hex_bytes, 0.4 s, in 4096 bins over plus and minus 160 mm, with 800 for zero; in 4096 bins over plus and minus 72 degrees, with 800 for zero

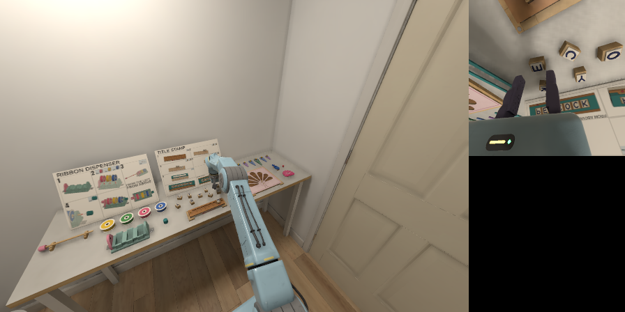R -119 675 764, 1 100 -1, -95 1 -30, 37. Camera 730, 0 50 86, 100 0 0

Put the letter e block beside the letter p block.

7F57E59438008008007C1
